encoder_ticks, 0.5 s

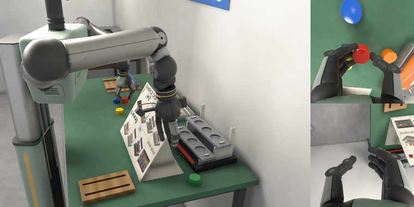R joints 138 61 -127 110 -82 19 27, 498 -368 1132, 13 4 -99, -31 95 0, 29, tips 0 -24 145, 23 23 147, 0 22 147, -23 22 147. L joints 84 108 -109 130 -69 -14 -48, 240 478 885, 1 0 -100, 92 39 1, 39, tips 0 27 145, 23 -20 145, 0 -30 147, -23 -21 145. Torso joints 785. Base. Camera 466 -1142 1617, -2 90 -43, 100 3 1
3616,2746,606,3305,1119,2259,2354,29,0,-24,145,23,23,147,0,22,147,-23,22,147,3003,3272,809,3523,1264,1886,1504,39,0,27,145,23,-20,145,0,-30,147,-23,-21,145,785,0,0,2048

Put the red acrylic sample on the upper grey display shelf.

3617,2747,606,3306,1118,2259,2354,29,0,-25,145,23,23,147,0,22,147,-23,23,147,3043,3106,882,3504,1164,1941,1673,24,0,16,142,23,-19,145,0,-16,144,-23,-19,145,785,0,0,2048
